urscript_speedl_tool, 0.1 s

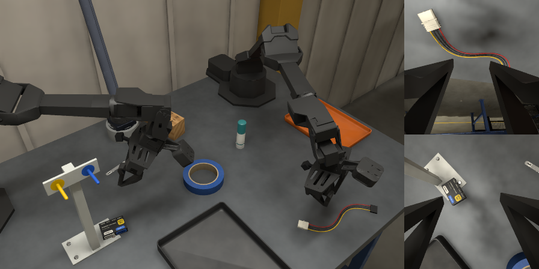R -178 638 594, -48 87 -8, 4 11 99, 66. L 301 697 571, 26 96 -7, 62 -12 77, 42. Camera 777, 0 66 75, 100 0 0

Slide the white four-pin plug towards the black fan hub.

speedl(in_tool([-0.059, -0.045, 0.099, 0.21, 0.35, -0.58]), a=5) # right
rq_move(0) # right
speedl(in_tool([0.039, -0.089, 0.021, -0.05, -0.05, -0.50]), a=5) # left
rq_move(92) # left
